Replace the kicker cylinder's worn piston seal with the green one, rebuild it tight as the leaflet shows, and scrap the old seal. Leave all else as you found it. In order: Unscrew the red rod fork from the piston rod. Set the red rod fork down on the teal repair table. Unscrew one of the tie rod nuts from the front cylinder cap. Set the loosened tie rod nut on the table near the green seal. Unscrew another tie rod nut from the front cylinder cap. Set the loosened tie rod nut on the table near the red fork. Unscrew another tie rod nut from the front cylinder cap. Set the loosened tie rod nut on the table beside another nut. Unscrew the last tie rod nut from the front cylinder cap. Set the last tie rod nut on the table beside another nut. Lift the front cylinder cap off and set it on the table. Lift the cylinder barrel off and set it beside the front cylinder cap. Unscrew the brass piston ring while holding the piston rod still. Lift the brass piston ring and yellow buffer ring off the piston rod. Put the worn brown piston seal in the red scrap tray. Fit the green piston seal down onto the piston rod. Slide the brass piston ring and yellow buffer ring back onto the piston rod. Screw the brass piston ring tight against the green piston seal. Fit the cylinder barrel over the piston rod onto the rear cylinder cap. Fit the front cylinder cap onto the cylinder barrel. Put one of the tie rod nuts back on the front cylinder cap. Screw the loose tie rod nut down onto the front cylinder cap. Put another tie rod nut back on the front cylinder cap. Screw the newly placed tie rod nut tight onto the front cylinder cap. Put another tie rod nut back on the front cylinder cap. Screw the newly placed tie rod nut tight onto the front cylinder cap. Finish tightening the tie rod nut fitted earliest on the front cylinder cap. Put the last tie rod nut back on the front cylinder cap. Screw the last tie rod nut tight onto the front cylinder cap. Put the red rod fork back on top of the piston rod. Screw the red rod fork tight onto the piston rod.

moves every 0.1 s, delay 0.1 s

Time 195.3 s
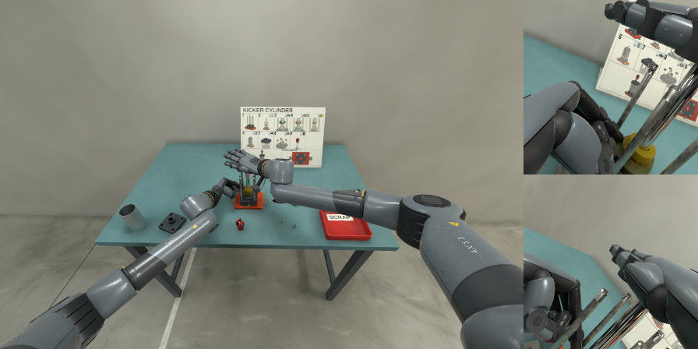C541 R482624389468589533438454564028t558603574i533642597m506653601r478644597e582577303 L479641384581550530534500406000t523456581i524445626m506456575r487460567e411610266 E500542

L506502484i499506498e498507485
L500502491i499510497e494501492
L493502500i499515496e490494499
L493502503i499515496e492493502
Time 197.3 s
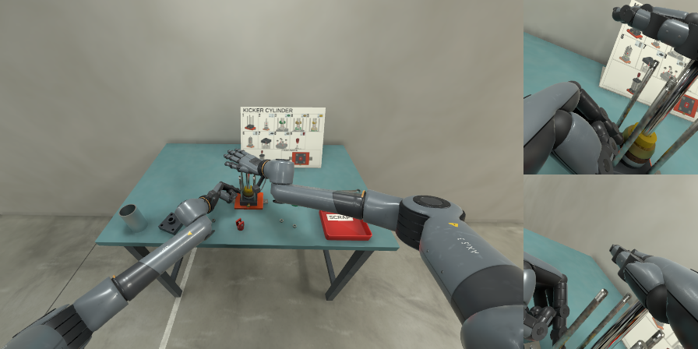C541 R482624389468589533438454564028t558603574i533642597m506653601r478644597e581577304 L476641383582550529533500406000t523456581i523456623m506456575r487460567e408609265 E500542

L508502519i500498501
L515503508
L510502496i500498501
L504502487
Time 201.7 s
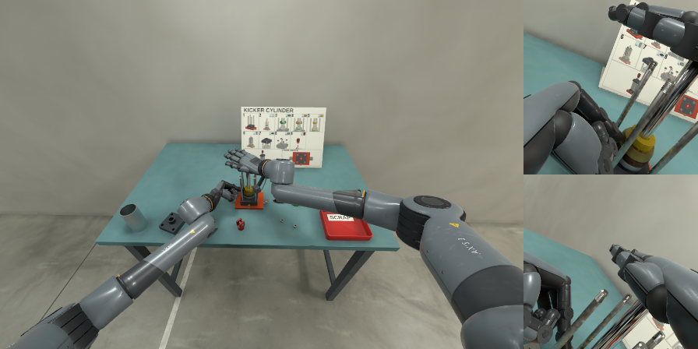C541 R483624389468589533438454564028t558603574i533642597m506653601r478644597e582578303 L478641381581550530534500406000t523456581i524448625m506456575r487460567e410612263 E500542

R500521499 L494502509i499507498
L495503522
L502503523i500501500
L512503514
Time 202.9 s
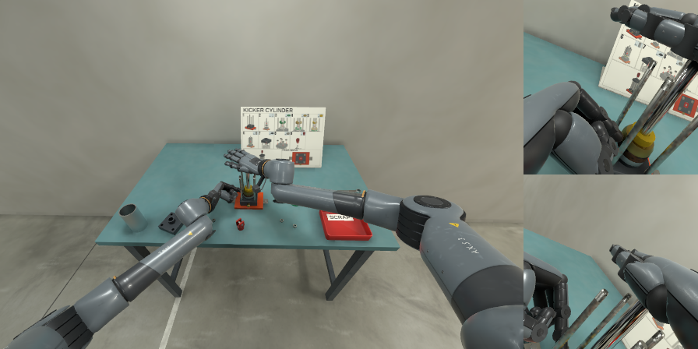C541 R482624389468589533438454564028t558603574i533642597m506653601r478644597e581577304 L476640382582550529533500406000t523456581i523453624m506456575r487460567e408610264 E500542

L502503523i500501500
L512503515i500499500
R500521500 L513502502
L506501491
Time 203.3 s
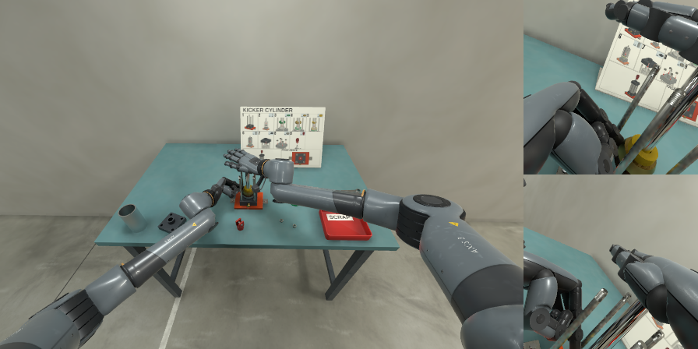C541 R482624389469589533438455564028t558603574i533642597m506653601r478644597e581577303 L479640387582550529533500406000t523456581i524451624m506456575r487460567e411609269 E500542

L504502484
L506502482
R500521499 L505502487i500505498
L498502496i499507498
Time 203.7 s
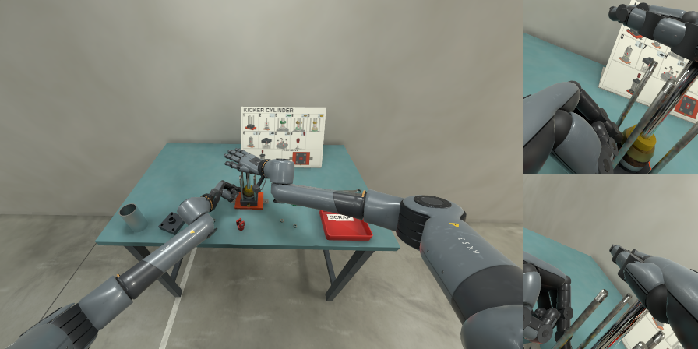C541 R483624389468589533438454564028t558603574i533642597m506653601r478644597e582577303 L478641381581550530534500406000t523456581i524450625m506456575r487460567e410612263 E500542

L494502509
L494502522
L502502523i500499500
L512503514
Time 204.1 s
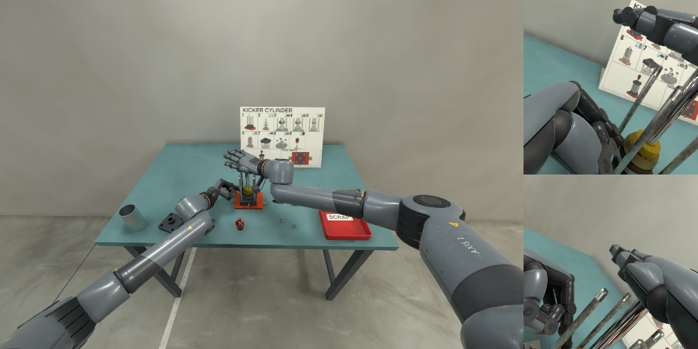C541 R482624389469589533438455564028t558603574i533642597m506653601r478644597e581577304 L477640386582550529533500406000t523456581i523454623m506456575r487460567e409609268 E500542

R500521500 L513502501i500499500
L506502491i500498501
L504502485i500499501
L506502483e497506485
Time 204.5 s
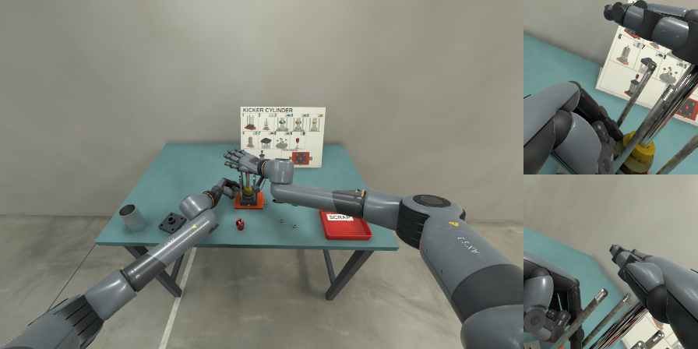C541 R482624389468589533438454564028t558603574i533642597m506653601r478644597e582577304 L479640384582550529534500406000t523456581i524442627m506456575r487460567e411611265 E500542

R500521500 L503503488e495502489
L495503496i499509498e491496497
L492503502i499510497
L494503504i499510497
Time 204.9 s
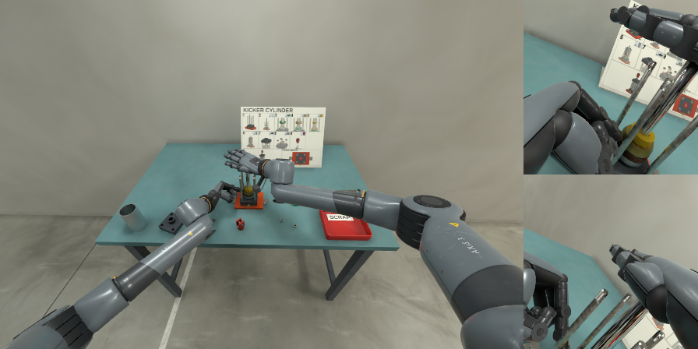C541 R482624389468589533438454564028t558603574i533642597m506653601r478644597e581577304 L476640381582550529533500406000t523456581i524450625m506456575r487460567e407610263 E500542

Li500505498
R500521500 Li500501500
R500521500 L499502502i500501500
L499502509
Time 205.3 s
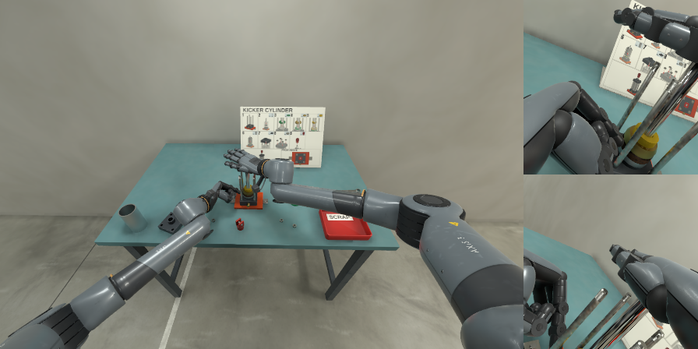C541 R482624389469589533438455564028t558603574i533642597m506653601r478644597e581577304 L476640381582550529533500406000t523456581i523453624m506456575r487460567e407609263 E500542

R499521500 L500502520i500501500
L505502522499499501500i500499500
L513502514i500499500
L514502501i500501500
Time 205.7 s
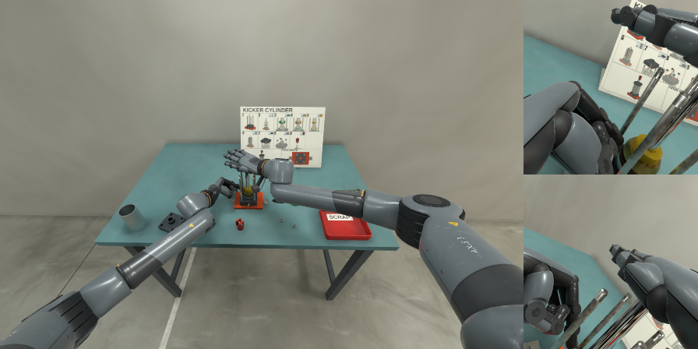C541 R482624389468589533438454564028t558603574i533642597m506653601r478644597e581577304 L478640387581551529534500406000t523456581i523453624m506456575r487460567e410609269 E500542

L506502491500500500500
L504502485i500502500
R500521499 L506503484i500504499
L503503488i499506498
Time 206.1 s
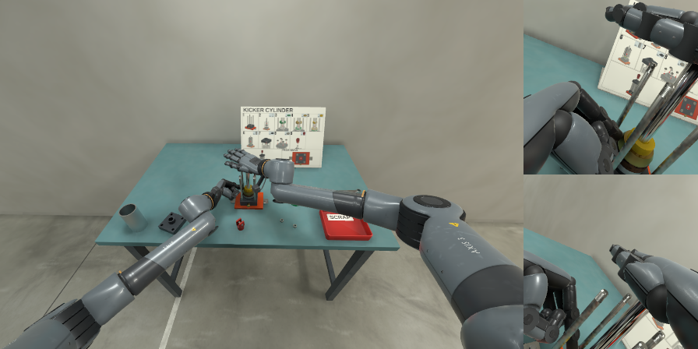C541 R483624389468589533438454564028t558603574i533642597m506653601r478644597e582577303 L478640382581551530535500406000t523456581i524444626m506456575r487460567e410611264 E500542

L495503496i499507498
L493503509i499510497
L495503522i499511496
L502502523i500504499
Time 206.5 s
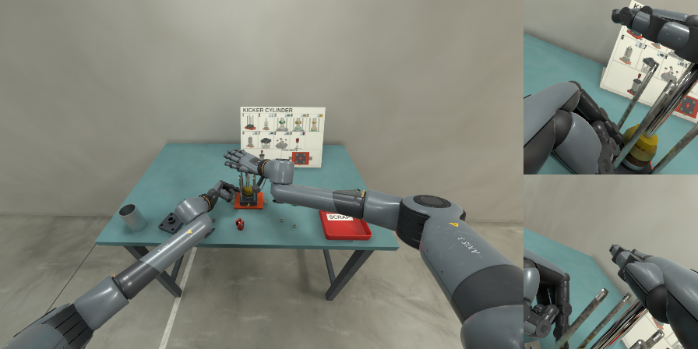C541 R482624389468589533438454564028t558603574i533642597m506653601r478644597e581577304 L476640384581551529534500406000t523456581i523453624m506456575r487460567e408609266 E500542

L512502514i500501500
R500521500 L513502501i500499501
L506502491
L504502485
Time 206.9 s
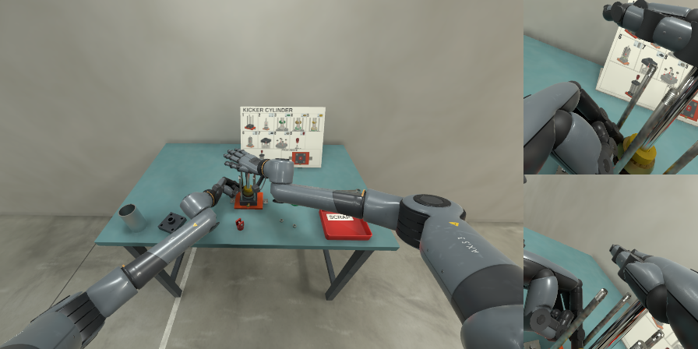C541 R482624389469589533438455564028t558603574i533642597m506653601r478644597e581577304 L479640385581551529534500406000t523456581i524448625m506456575r487460567e411610267 E500542

L507502483
R500521499 L504502487
L496502496
L493502508i499512496e490489509
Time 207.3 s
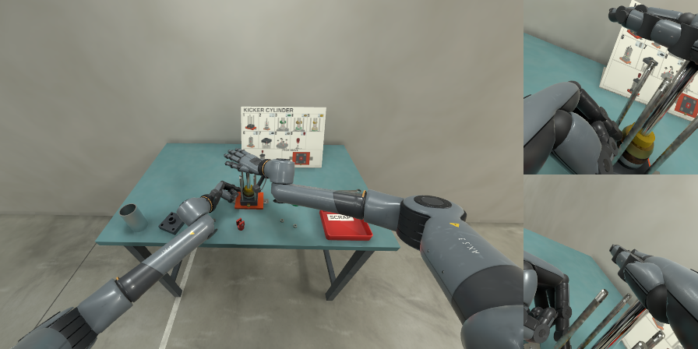C541 R482624389468589533438454564028t558603574i533642597m506653601r478644597e582577303 L477640380581551530534500406000t523456581i524450625m506456575r487460567e409612262 E500542

L495502522
L502503523i500501500
L512503514i500499500
R500521500 L513502501
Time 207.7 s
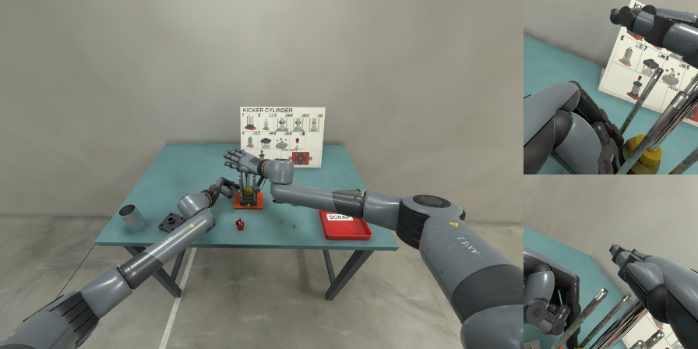C541 R482624389469589533438455564028t558603574i533642597m506653601r478644597e581577303 L478640387581550529533500406000t523456581i523453624m506456575r487460567e411609269 E500542

L506502491
L504502485
L506502483i500505499
L503502487i499507498
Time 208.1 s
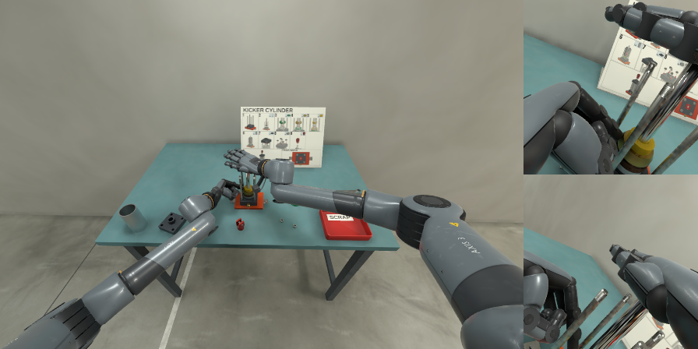C541 R483624389468589533438454564028t558603574i533642597m506653601r478644597e582577303 L478640382581551530535500406000t523456581i524442627m506456575r487460567e410611264 E500542

L495502496i499512497
R500521500 L485502506
L477503513i499510497
L479503513i500503499
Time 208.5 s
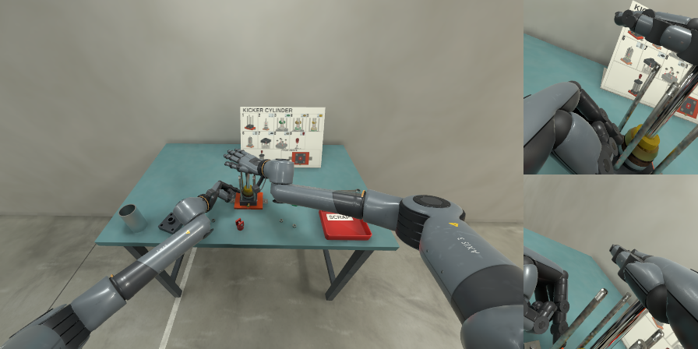C541 R482624389468589533438454564028t558603574i533642597m506653601r478644597e581577304 L472640383581551529534500406000t523456581i523453624m506456575r487460567e406608264 E500542

L489502508i500501500
R500521500 L496502503
L499502502
R499521500
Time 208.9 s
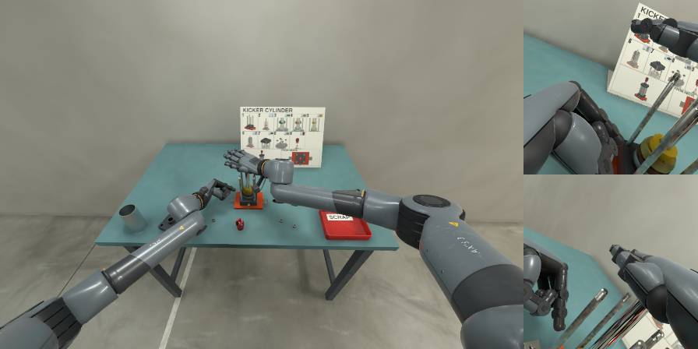C541 R482624389469589533438455564028t558603574i533642597m506653601r478644597e581577304 L469640384581551529534500406000t523456581i523453624m506456575r487460567e404606265 E500542

hold
hold
L501503503
hold
hold
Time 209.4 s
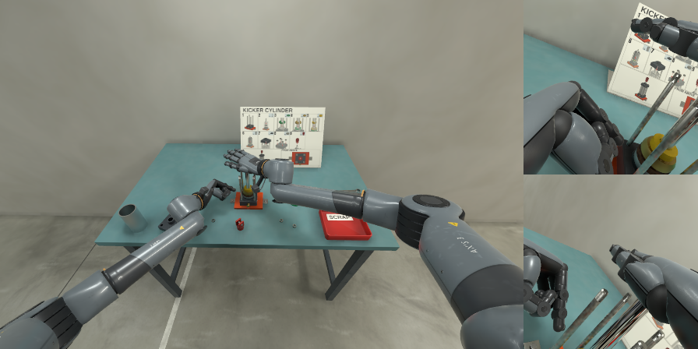C541 R482624389468589533438454564028t558603574i533642597m506653601r478644597e581577304 L470640384581551529534500406000t523456581i523453624m506456575r487460567e404606265 E500542

L500503503
hold
R500521500 L501502503i500499500
Lt500499507i501491503
R500521500 Lt498507526i502473505
L500503502t495530541i504456503
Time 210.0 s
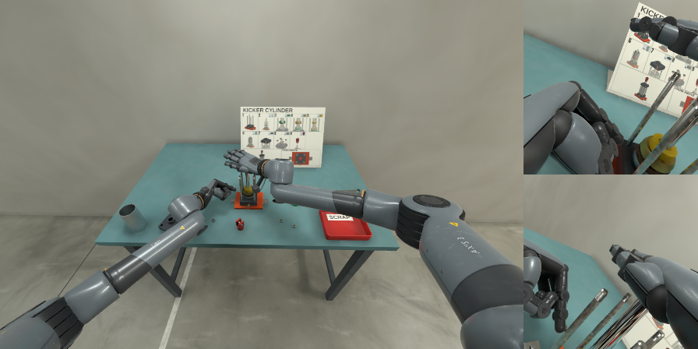C541 R482624389468589533438454564028t558603574i533642597m506653601r478644597e581577304 L470640384581551529534500406000t523456590i524444627m506456575r487460567e404607265 E500542

Lt494553533i504455498
Lt496548516i503466495
hold
Lt500512498
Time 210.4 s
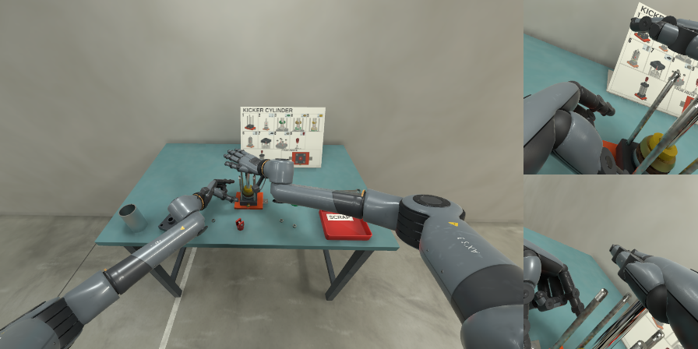C541 R482624389469589533438455564028t558603574i533642597m506653601r478644597e581577304 L470640384581551529534500406065t517508623i529398625m506456575r487460567e404607265 E500542

Lt500505499
hold
hold
L501498503498502502500t500489502i500505502
L503494503496503504500i499510502
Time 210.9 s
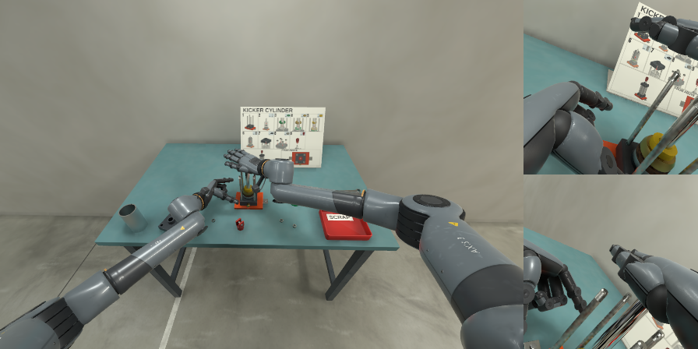C541 R482624389469589533438455564028t558603574i533642597m506653601r478644597e581577304 L470640384581552528533500405069t517511623i529395624m506456575r487460567e403605266 E500542

L505490503493505506500t500490501i499511501
L507487503492506509500t500491500i499511500
L507485504491506510500t499497500i499508499
L507487503491506509500t500496500i500503500e489463525
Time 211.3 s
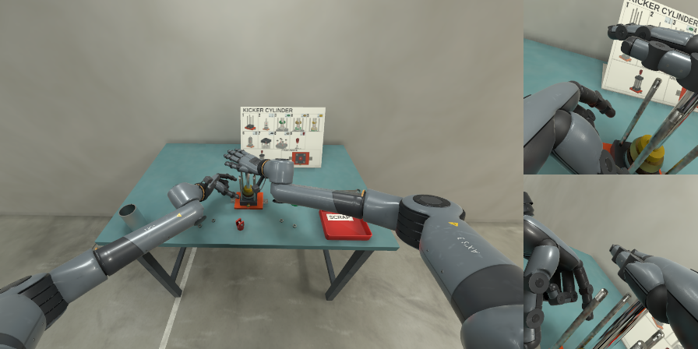C541 R482624389469589533438455564028t558603574i533642597m506653601r478644597e581577304 L473634383576563516526493404048t517498624i527410625m506456575r487460567e397593275 E500542

L505489503493505508500e493469520
L502493503495504506500t500491500i499505500m500500499r500500499e497480513
L501497503t500499500i500501500r500499500e499489507
Lt500495500i500505500r500500499
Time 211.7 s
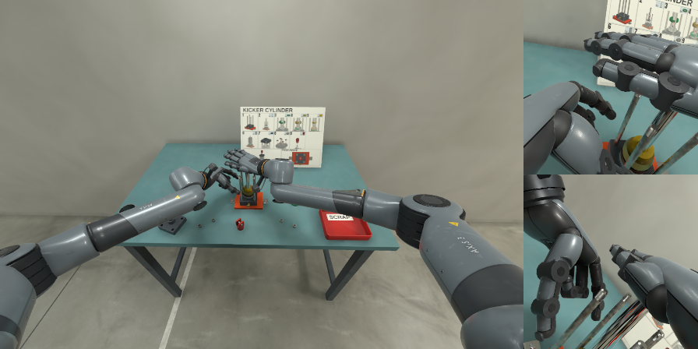C541 R482624389469589533438455564028t558603574i533642597m506653601r478644597e581577304 L475630383571570507521488403041t517493624i527414625m506456575r487460566e395584281 E500542

Lt500502500i500499500r500500501
Lm500500501
hold
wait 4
L506508503t500501500
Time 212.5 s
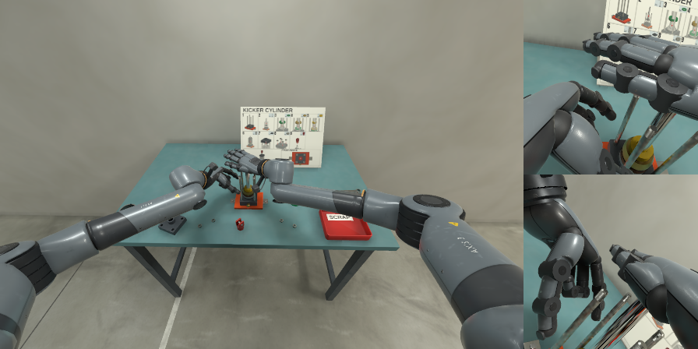C541 R482624389469589533438455564028t558603574i533642597m506653601r478644597e581577304 L475630383571570507521488403043t517494624i527413625m506456575r487460567e395584281 E500542

L513514504t500495500i499506500m500500498r500500499
L518518504t500500499i500501500m500500499
L519519504t500496500i500505500
L517517503t500502500i500498500m500500501
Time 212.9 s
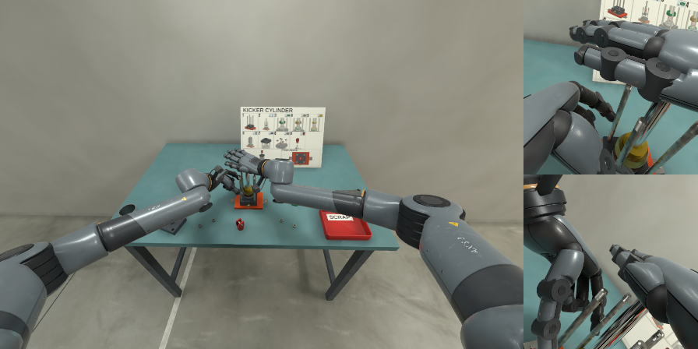C541 R482624389469589533438455564028t558603574i533642597m506653601r478644597e581577304 L480635384571570507521488403041t517493623i527415625m506456574r487460566e401589283 E500542

L512514503t500501500r500500501
L506508503
hold
L500502503
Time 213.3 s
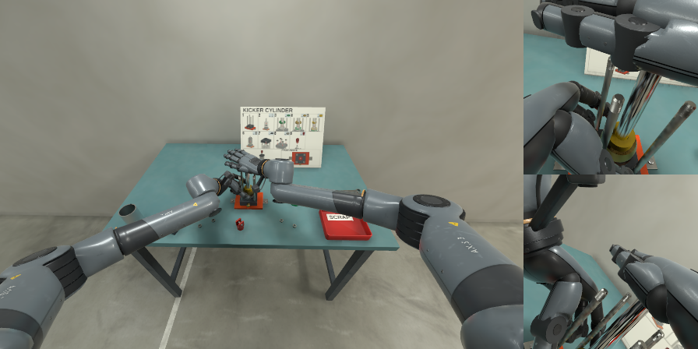C541 R482624389469589533438455564028t558603574i533642597m506653601r478644597e581577304 L485639384571570507521488403042t517494623i527414625m506456575r487460567e404592283 E500542

hold
Lt500498500i500502500
Lt500496500i500504500
Lt500496500
Lt500496500i500504500
Lt500497500i500505500
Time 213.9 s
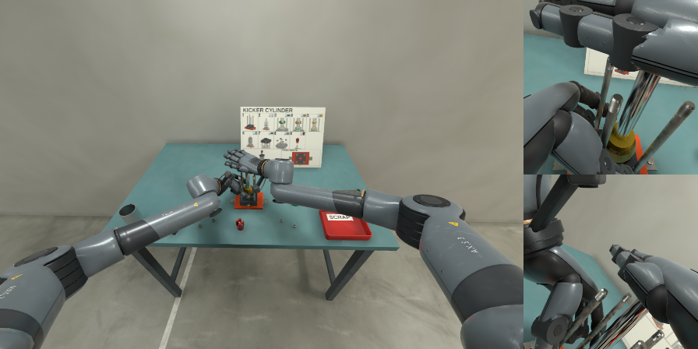C541 R482624389469589533438455564028t558603574i533642597m506653601r478644597e581577304 L485639384571570507521488403036t517490623i527418625m506456575r487460567e404592283 E500542

Lt500497500
Li500505500
Lt500497500i500505500
Lt500497500i500500499
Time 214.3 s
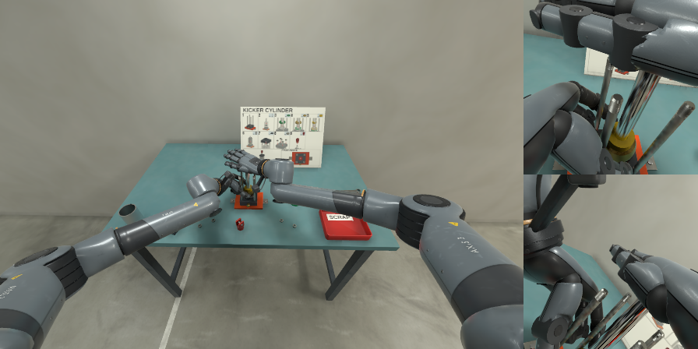C541 R482624389469589533438455564028t558603574i533642597m506653601r478644597e581577304 L485639384571570507521488403031t517487623i526423625m506456575r487460567e404592283 E500542

Lt500496500i500499500
Lt500496500
Lt500496500
Lt500499500i500502500
Lt500496499i499506499m500500499r500500499
Lt500492499i499510498m500500497r500500497
Lt501487498i499513498
Li499511498m500500497r500500497
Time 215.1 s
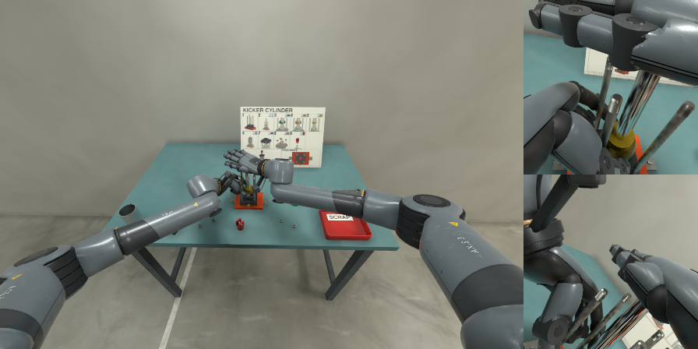C541 R482624389469589533438455564028t558603574i533642597m506653601r478644597e581577304 L485639384571570507521488403026t516482623i526425624m506456572r487460564e404592284 E500542

Lt501486498i499512498m500500497r500500497
Lm500500497r500500497
Lm500500497r500500497
Lm500500497r500500497
hold
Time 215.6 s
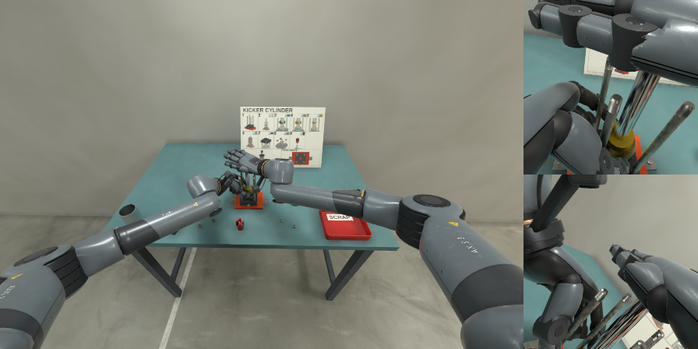C541 R482624389469589533438455564028t558603574i533642597m506653601r478644597e581577304 L485639384571570506521488403025t516482623i526425624m506456568r487460560e404592284 E500542

L499501503t502487498m500500497r500499497
L499499503
L499497503m500500497
L499495503m500499498r500499499
hold
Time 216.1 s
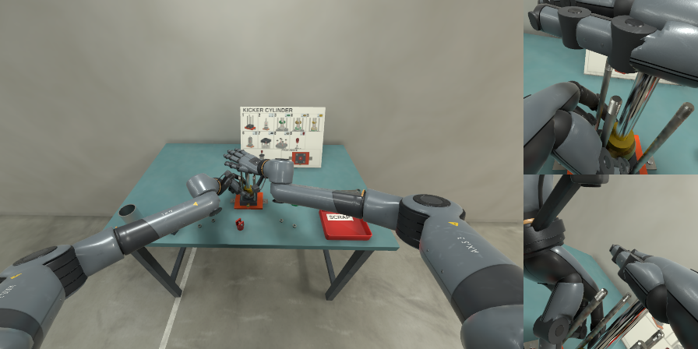C541 R482624389469589533438455564028t558603574i533642597m506653601r478644597e581577303 L485638384571570506521488403025t516482623i526425624m506456564r487459557e403591283 E500542

Lt503485498i499512498r500499499
hold
hold
L499505502t501493499i500505499
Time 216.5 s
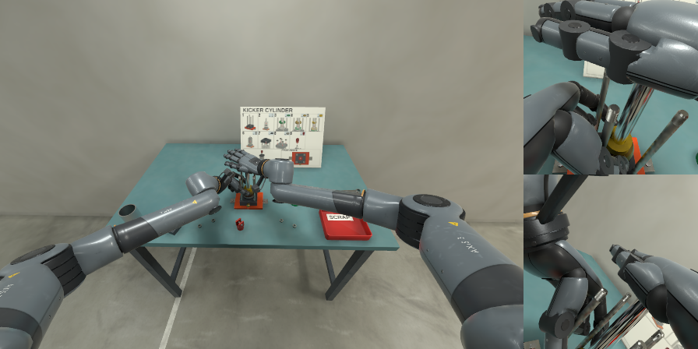C541 R482624389469589533438455564028t558603574i533642597m506653601r478644597e581577304 L485637384571570506520488403022t516480623i526428624m506455564r486457556e403591284 E500542

L499507502t500501500i500501500
L499508502i500499500
L498509502t500502500i500499500
L494504502i500498500
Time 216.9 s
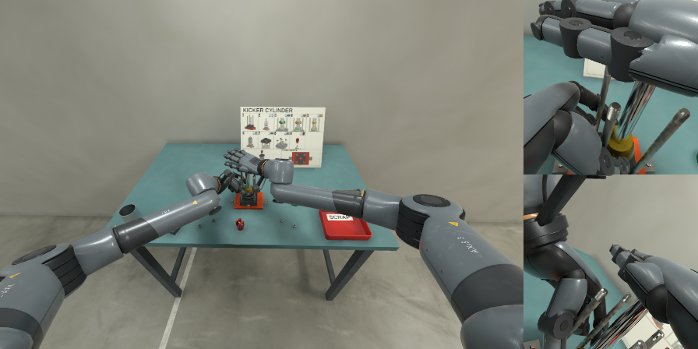C541 R482624389469589533438455564028t558603574i533642597m506653601r478644597e581577304 L485638384571570506520488403026t517483624i526425624m506455564r486457556e403591284 E500542

L489497501t499502500i500498500
L483488501t500509500i501492501m500501504r500501504
L479482500t500512500i501487500m500500506r500501505e482481496
L479482500i501490500m500500506r500500506
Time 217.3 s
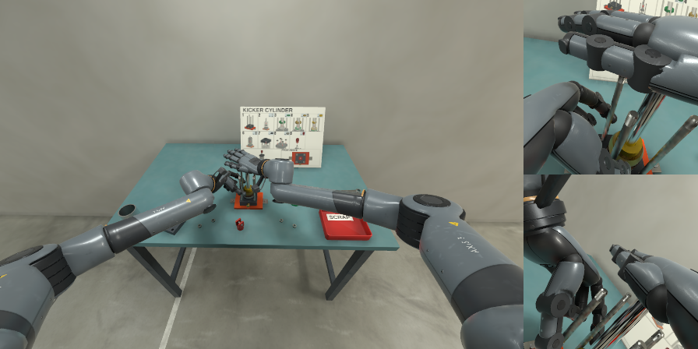C541 R482624389469589533438455564028t558603574i533642597m506653601r478644597e581577304 L478633383571570507521488403038t516490624i527415625m506456567r487458559e398586282 E500542

L484487501m500500506r500501506
L491495502i500501500m500501505
Lm500501504r500501504
hold
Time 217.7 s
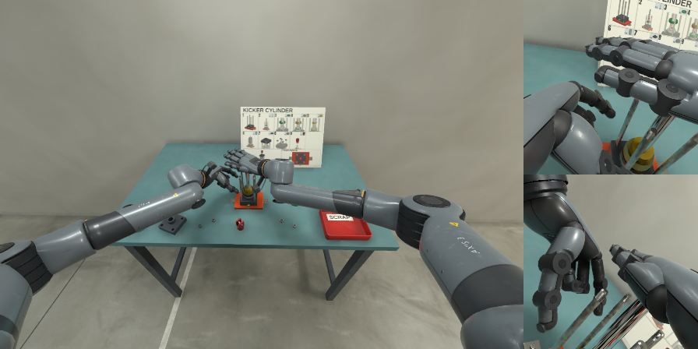C541 R482624389469589533438455564028t558603574i533642597m506653601r478644597e581577304 L474629383571570507521488403045t516495623i527412625m506456574r487459566e395583281 E500542

hold
Lt501499500
Lt517493501i501491499m500499506r500501501
Lt544468495i502476494m500489531r500499518
Lt555444478i505455481m500447550r499477545
Lt538426460i505457476m500404528r494426546
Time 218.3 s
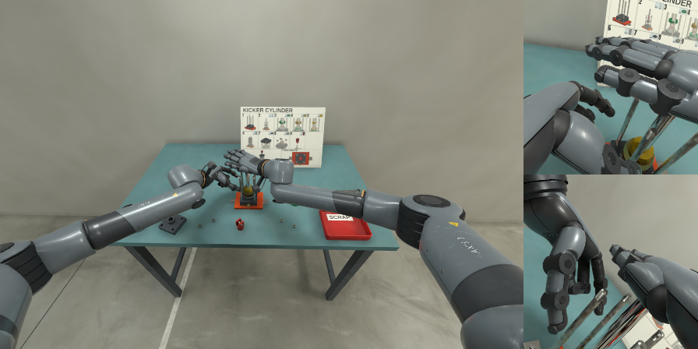C541 R482624389469589533438455564028t558603574i533642597m506653601r478644597e581577304 L474629382571570506520488403046t546487624i529396622m506453595r487461578e395583281 E500542

Lt503415454i503474481m500404495r491401513
Lt480422462i501490489m500441476r493421485
R499507508499499500500 L501513506497500500500t462442478i501495494r496463479
Lt474482494m500494494r499489490
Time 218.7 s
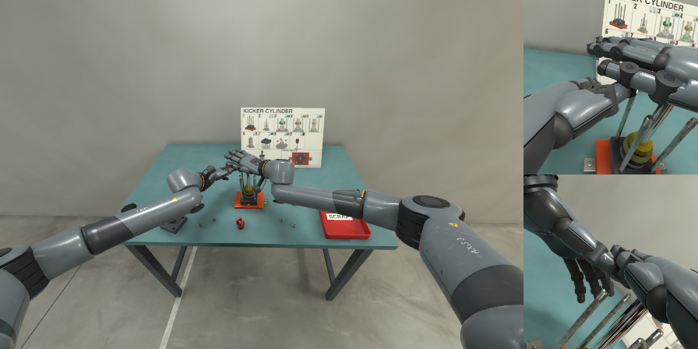C541 R482624389468589532438455564028t557604574i533642597m506653601r478644597e582575305 L474629382571570508519492402032t570404576i533360600m506351605r479362603e394584279 E500542

L502505494498501500500t490495499r500496496
R499506497 L498496498t501500500
Lt502501501
Lt502501500
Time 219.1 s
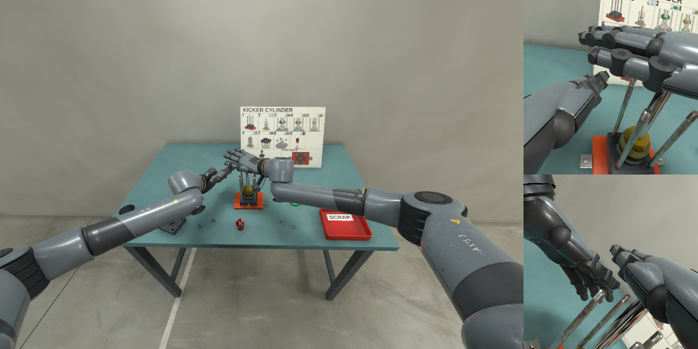C541 R482624389469589532437455564028t558603574i533642597m506653601r478644597e581576304 L475631379571570506517490402028t558396574i533357597m506347601r478356597e394584279 E500542

L500503502500499500500
L499505500502498498500t501501500
L499509500503497496500t500500501
L498515501505496493500
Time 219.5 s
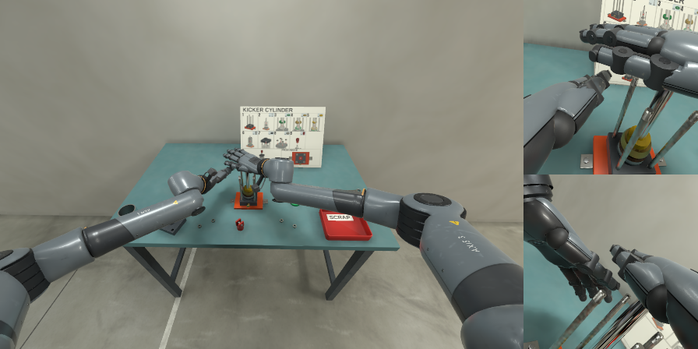C541 R482624389469589533437455563028t558603574i533642597m506653601r478644597e581576303 L475632379572569508519492402028t558397574i533357597m506347602r478356597e395587276 E500542

L498519502507495491500
L498520501508494490500
L497518500508494490500
L498516500506495492500t500500499
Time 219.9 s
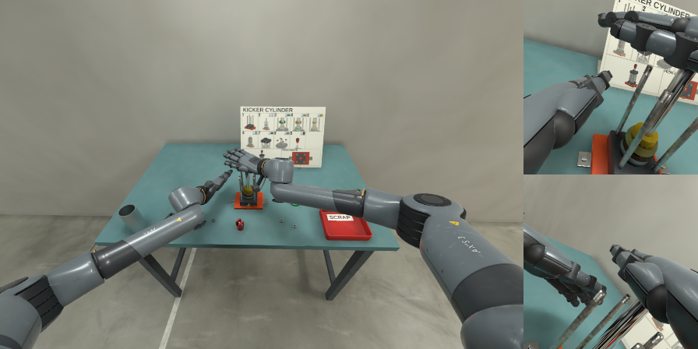C541 R482624389469589533437455563028t558603574i533642597m506653601r478644597e581576303 L474639380579558520526499403028t558397575i533357597m506347602r478356597e401602267 E500542

L499512501504496494500
L499507502
hold
hold
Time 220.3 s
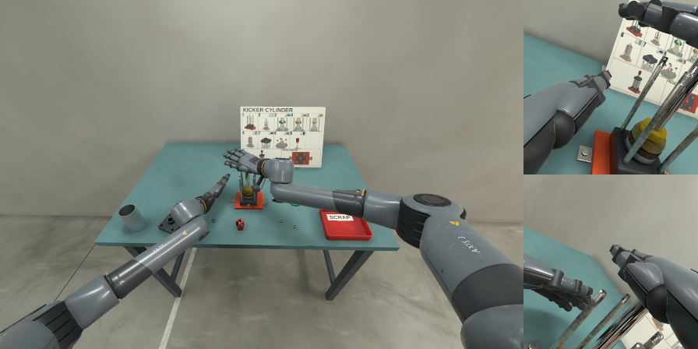C541 R482624389469589533437455563028t558603574i533642597m506653601r478644597e581577303 L473643380582551527530502405028t558397574i533357597m506347602r478356597e405608263 E500542

hold
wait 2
L501500499
L501499498
hold
